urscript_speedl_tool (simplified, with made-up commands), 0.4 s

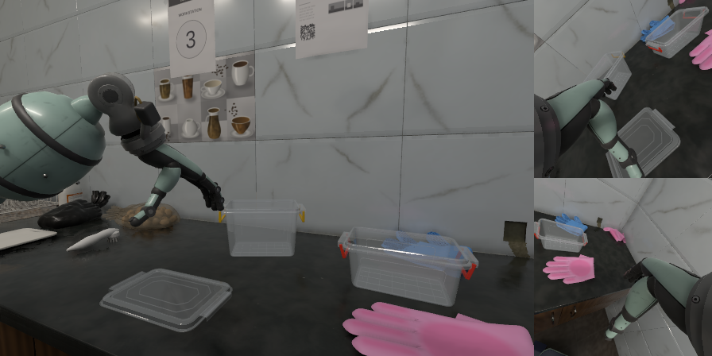R 132 -35 72, 0 100 0, 93 0 38, 96, tips 15 -12 123, 21 106 124, 4 106 125, -13 107 122. L -145 113 429, -2 100 -5, -57 -5 -82, 96, tips 16 36 106, 21 -129 107, 4 -131 108, -13 -131 104. Camera 1117, 0 9 100, 100 1 0

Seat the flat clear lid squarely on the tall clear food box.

right: speedl(in_tool([0.000, 0.000, 0.000, 0.00, 0.00, 0.00]), a=5)
right: rq_move(0)
right: set_thumb([0.000, 0.000, 0.000])
right: set_index([0.000, 0.000, 0.000])
right: set_middle([0.000, 0.000, 0.000])
right: set_ring([0.000, 0.000, 0.000])
left: speedl(in_tool([-0.078, 0.015, 0.157, -0.05, 0.01, -0.46]), a=5)
left: rq_move(0)
left: set_thumb([0.000, 0.000, 0.000])
left: set_index([0.000, 0.000, 0.000])
left: set_middle([0.000, 0.000, 0.000])
left: set_ring([0.000, 0.000, 0.000])
